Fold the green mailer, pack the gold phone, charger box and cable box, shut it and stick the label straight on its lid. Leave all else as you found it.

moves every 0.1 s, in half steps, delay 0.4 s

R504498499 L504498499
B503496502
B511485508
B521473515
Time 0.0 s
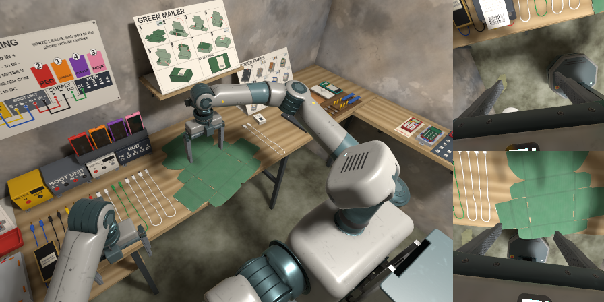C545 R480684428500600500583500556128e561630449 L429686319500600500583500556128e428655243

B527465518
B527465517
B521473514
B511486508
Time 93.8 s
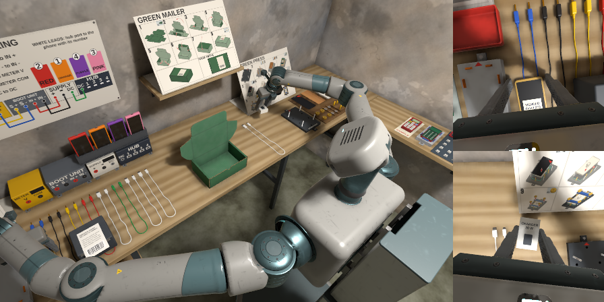C545 R549714549483593533590500544047e639653492 L335734344487598516578500562081e422660298

L544508448486500488500
L528512468
L516512484
L507510496
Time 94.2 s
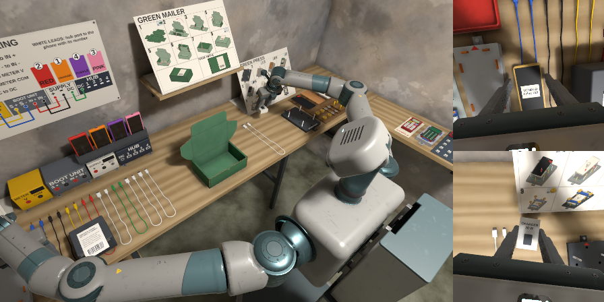C545 R549714549483593533590500544047e639653492 L342732336496600504576500564081e422658297

hold
hold
hold
L504498499500500500460
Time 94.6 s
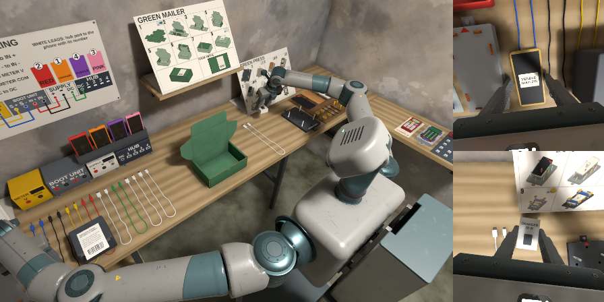C545 R549714549483593533590500544047e639653492 L346734331499600500577500564081e423659293

L504498499500500500460
L504498499500500500460
L502498499500500500490
L502498499500500500490
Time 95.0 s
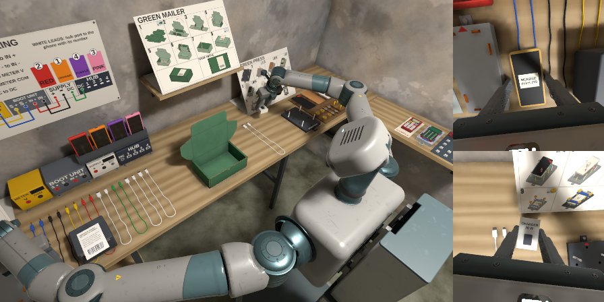C545 R549714549483593533590500544047e639653492 L346735331500600500577500564078e423659293

L502498499500500500490
L502496499
L504484499
L504464499
L504424501e501466504
L504390501
L504364501
L504362499
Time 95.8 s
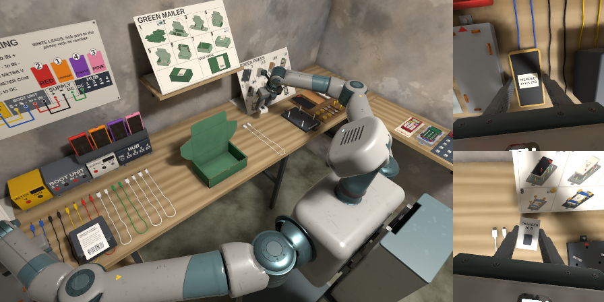C545 R549714549483593533590500544047e639653492 L346735331500600500577500564070e423659294

L504398499
L504442499
hold
hold
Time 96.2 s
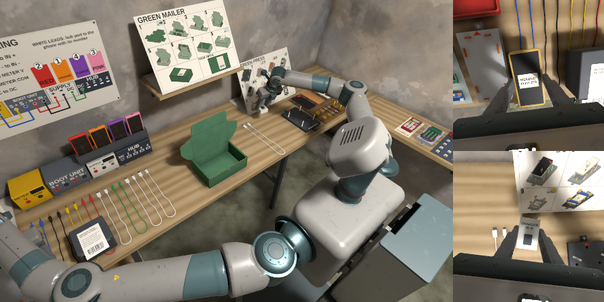C545 R549714549483593533590500544047e639653492 L346721331500600500577500564070e423653293

hold
hold
L537494530500488500500
L572492561500478500500
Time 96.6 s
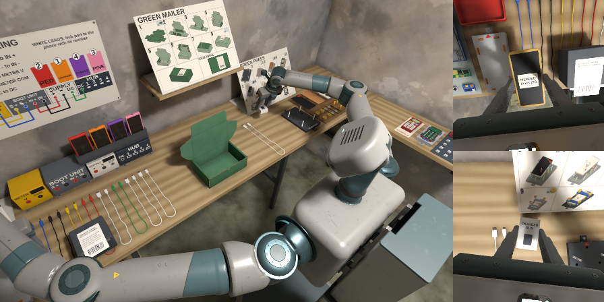C545 R549714549483593533590500544047e639653492 L346709331500600500577500564070e423648294

L602492585500470500500e510500459
L613490592502468499500e509496468
L618492595502466499500
L619492597501466497500
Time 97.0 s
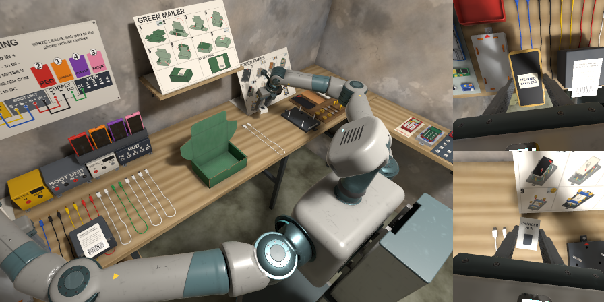C545 R549714549483593533590500544047e639653492 L348708333500600500575500567070e423648293

L619492597501466497500
L617492597501466497500
L617492597501466497500e495490529
L617492597501466497500
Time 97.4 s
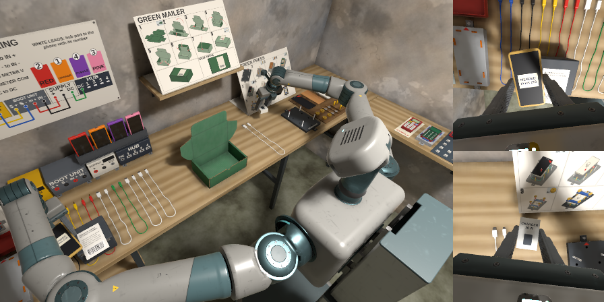C545 R549714549483593533590500544047e639653492 L365707348498600500561501579070e425648286

L617492597501466497500
L618494595501466497500
L619496592502466499500e492484559
L621498590502466499500
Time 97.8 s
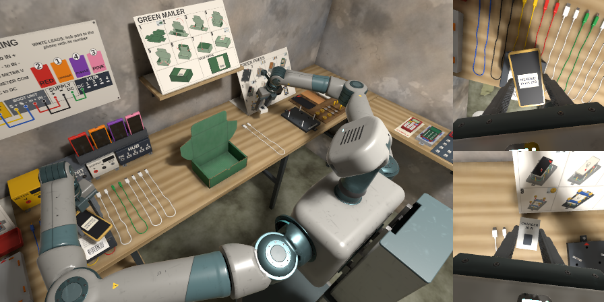C545 R549714549483593533590500544047e639653492 L384707364499600500545501589070e424648288

L622498587502466499500
L624498587501466497500
L624500587499466498500
L623500585499468498500e498484593
